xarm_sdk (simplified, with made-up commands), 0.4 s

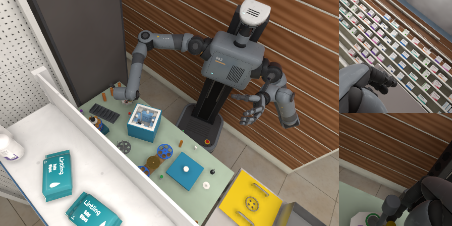R 370 -499 46, -8 -22 -97, -92 38 -1, 4, tips 17 31 124, 25 59 125, 6 44 66, -13 42 59. L 485 82 480, 49 -87 -1, -85 -48 -21, 96, tips 17 13 122, 29 -106 123, 6 -107 125, -18 -107 121. Camera 1035 -56 1049, -56 -14 -82, -40 91 12
right.set_servo_cartesian([370.1, -498.7, 45.8, -179.6, -13.7, -112.5])
right.set_gripper_position(35)
right.move_thumb(17.1, 31.1, 123.8)
right.move_index(24.6, 59.0, 125.5)
right.move_middle(5.6, 44.1, 66.0)
right.move_ring(-13.4, 42.1, 58.6)
left.set_servo_cartesian([484.7, 81.6, 480.5, -92.8, -78.0, -147.9])
left.set_gripper_position(850)
left.move_thumb(16.9, 12.6, 122.0)
left.move_index(29.1, -106.0, 123.5)
left.move_middle(5.6, -106.9, 124.6)
left.move_ring(-18.0, -107.0, 121.0)

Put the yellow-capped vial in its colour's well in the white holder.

right.set_servo_cartesian([369.8, -498.0, 45.5, -179.6, -13.7, -112.5])
right.set_gripper_position(109)
right.move_thumb(17.0, 25.2, 123.8)
right.move_index(25.2, 65.8, 125.5)
right.move_middle(5.6, 44.1, 67.9)
right.move_ring(-13.4, 41.6, 60.6)
left.set_servo_cartesian([484.8, 81.3, 480.4, -92.9, -78.0, -147.9])
